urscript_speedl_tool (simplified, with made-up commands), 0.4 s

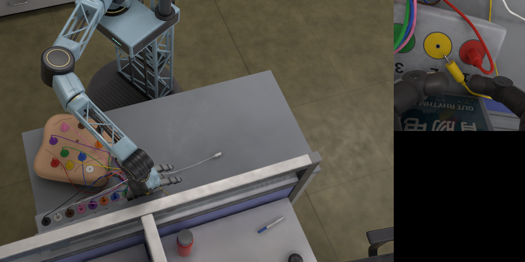R -88 1686 644, 8 100 4, 84 -9 53, 22, tips 0 -24 158, 30 125 157, 0 21 160, -30 125 157. Base. Camera 1811, 5 88 48, 100 -6 0

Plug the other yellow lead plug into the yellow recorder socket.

speedl(in_tool([-0.001, -0.007, 0.043, 0.00, 0.00, 0.03]), a=5)
rq_move(218)
set_thumb([0.000, 0.000, 0.000])
set_index([0.000, 0.000, 0.000])
set_middle([0.000, 0.000, 0.000])
set_ring([0.000, 0.000, 0.000])
set_base([0.000, 0.000, 0.000])
